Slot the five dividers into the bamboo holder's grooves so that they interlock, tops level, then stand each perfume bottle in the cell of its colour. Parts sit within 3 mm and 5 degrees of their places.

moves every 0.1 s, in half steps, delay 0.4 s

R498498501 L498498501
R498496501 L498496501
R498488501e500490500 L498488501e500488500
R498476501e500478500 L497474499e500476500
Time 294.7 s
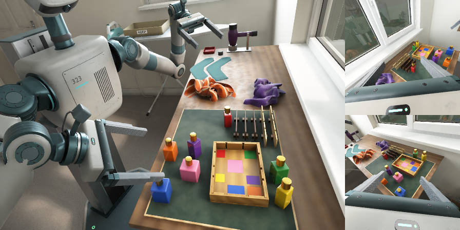C534 R473597349568560542532527409128e371606282 L531577490547541422414505450128e485630559

R497460499e498462501 L496460500e499462498
R496448500e500450500 L496448500e500450500
R496436500e504442498 L496436502e504438503
R498432501e508440498 L498432501e504434505
R498432501e508440498 L498432501e504434505
R498436501e504442500 L497438499e504438503
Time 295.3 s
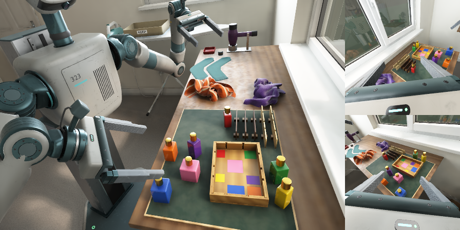C534 R473594349567560542532527409128e371603282 L531573490547541422414504450128e485627559

R498440501e502444499 L497440499e503442501
R498444501e500446500 L497444499e499446498
R497444499e498446501 L498442501e499446498
R497444499e498444501 L498442501e499446498
R497442499e500444500 L498442501e500444500
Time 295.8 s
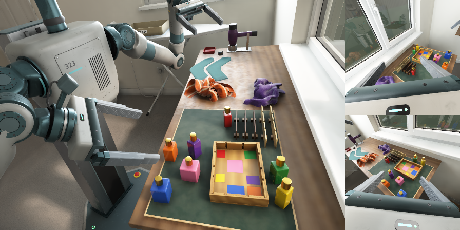C534 R473581349567560542532528409128e372591281 L531561490547542422414505450128e486614560

R498442501e502444499 L496442502e500444500
R498442501e502446499 L496442502e500444500
R498444501e500446500 L498442501e500444500
R498444501e500446500 L497442499e500444500
R496444502e500446500 L497442499e500444500
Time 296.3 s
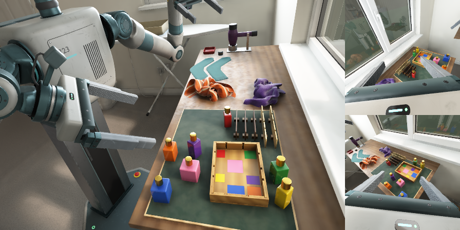C534 R473570349567560542532527409128e371579281 L531549490547541422414504450128e486602559

R496442500e500446500 L496442500e500446500
R496444500e500446500 L496444502e500446500
R497446499e500448500 L498446501e499448498
R498454501e496452502 L498454501e496456495
R498464501e495460503 L497464499e494466492
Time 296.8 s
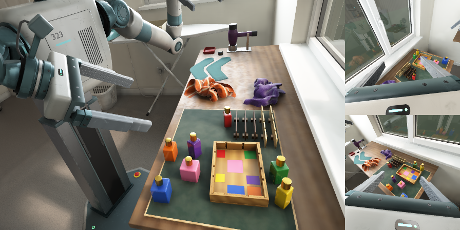C534 R473559349567560542532527409128e372568281 L531538490547542422414504450128e486591560

R498478501
hold
hold
L498496501
hold
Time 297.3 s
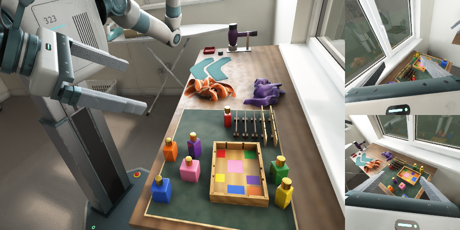C534 R473549349567560542532527409128e371557282 L531528490547541422414504450128e485581559

hold
L506522486503506501493
L517550470505510502484
L528584451507516505500
L535604439510520506490
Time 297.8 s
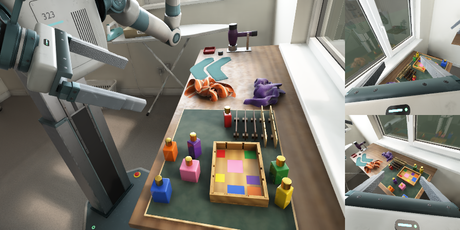C534 R473548349567560542532527409128e371556282 L531527490547542422414504450128e485580559

L539616433512522506500
L539620430512524506491
L539622430512524506500
L542622431513524505490
L542622431513524505500
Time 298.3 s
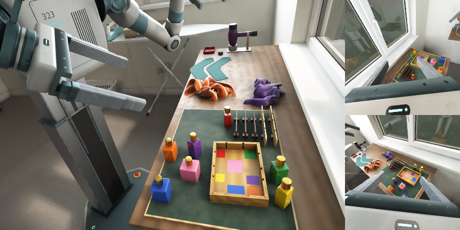C534 R473547349567560542532527409128e371556282 L536540482539546420409504458102e483586555

L542622431513522505491
L540622432513522505500e520518459
L541622433514522502490e525516455
L543620433514524502500e532514451
L543622433514524502490e536510450
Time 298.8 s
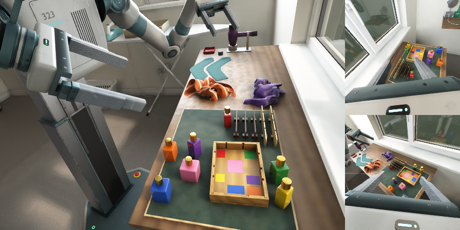C534 R473547349567560542532527409128e371556282 L545565468522554419403503475074e482593548

L543622433514524502500e540508445
L544620434515524499491e542508440
L545620436515522499500e546506434
L544620434515522499490e548504428
L544620434515522499500e550500425
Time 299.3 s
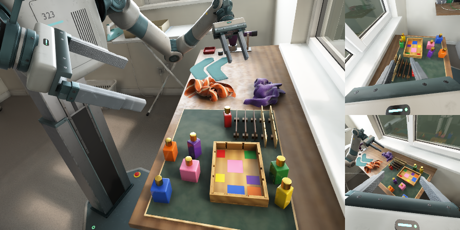C534 R473547349567560542532527409128e371556282 L554591454507562422400501492054e487597539

L547620435515524499491e552498419
L547618435514524498500e553494412
L546614438514522498495e552490410
L538600446512520497500e547488417
L531582458510516497500e539488428
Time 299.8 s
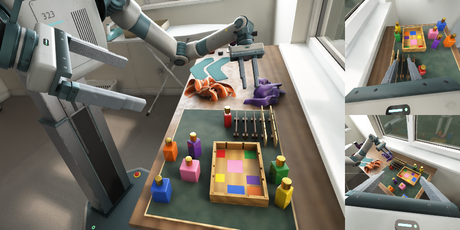C534 R473547349567560542532527409128e370556282 L563616440494570429400501509026e496598526

L520556473
L510536484505504497500
L504518494
L502508499
hold
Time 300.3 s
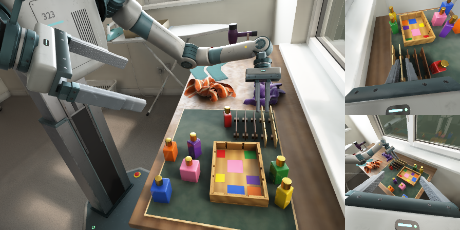C534 R473547349567560542532527409128e370556282 L572637429484575436403500524021e506596510

hold
hold
hold
hold
L496496502
L497494504
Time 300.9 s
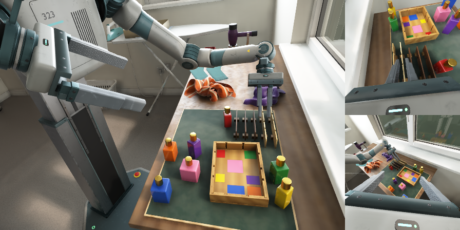C534 R473547349567560542532527409128e370556282 L573641427484577438403500525021e507596506

hold
hold
L498498501
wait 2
L500516500
L502532499498502501500
L502546499
L500548500
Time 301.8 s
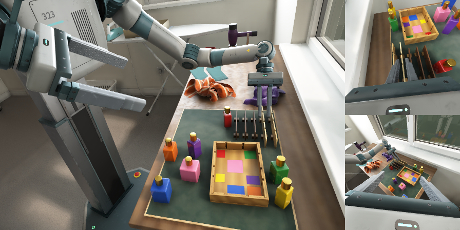C534 R473547349567560542532528409128e370556282 L573640428484577438403500525021e507596507

L498534501
L498518501
hold
L498500501502500499479
hold
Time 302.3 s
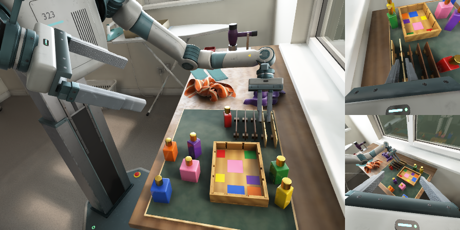C534 R473547349567560542532528409128e370556282 L573648427483576437403500526021e507596505

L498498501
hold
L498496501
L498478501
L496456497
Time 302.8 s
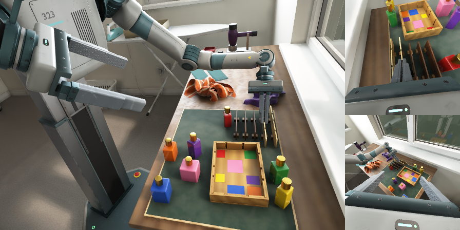C534 R473547349567560542532527409128e370556282 L573649427483576438403500526003e507597504

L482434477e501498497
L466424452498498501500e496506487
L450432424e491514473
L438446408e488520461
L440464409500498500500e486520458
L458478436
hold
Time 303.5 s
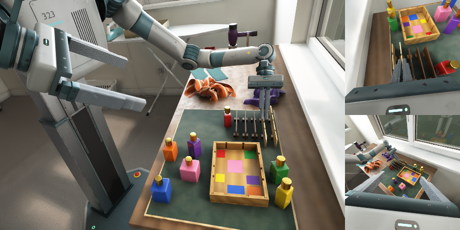C534 R473547349567560542532527409128e370556282 L571641424484577438403500525000e507596505

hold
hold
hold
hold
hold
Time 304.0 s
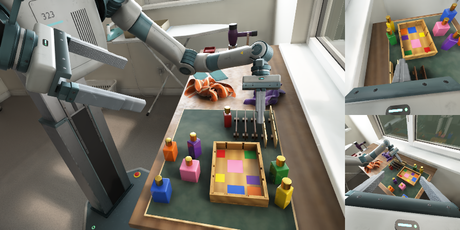C534 R473547349567560543532528410128e370556282 L562634409484577438403500524000e504600499

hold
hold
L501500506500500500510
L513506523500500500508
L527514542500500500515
